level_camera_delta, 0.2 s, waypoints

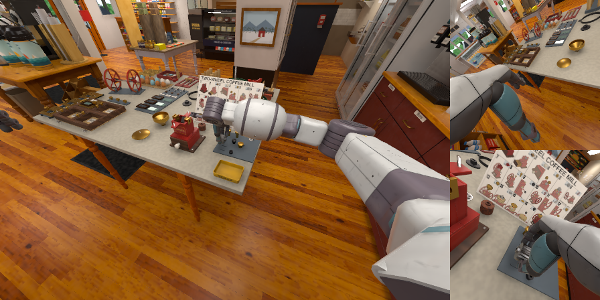R -17 511 627, 0 100 0, 36 0 93, 42, tips 21 28 153, 33 90 154, 9 90 154. L -601 257 309, -1 100 0, 53 1 -85, 119, tips 22 14 151, 34 -130 154, 9 -130 154. Base. Head -22 44. Camera 592, 0 69 72, 100 0 0

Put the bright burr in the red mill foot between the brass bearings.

R467440507501500500486t503527492i499486497m500486496 L500500500t500500500i500500500m500500500 B500500500
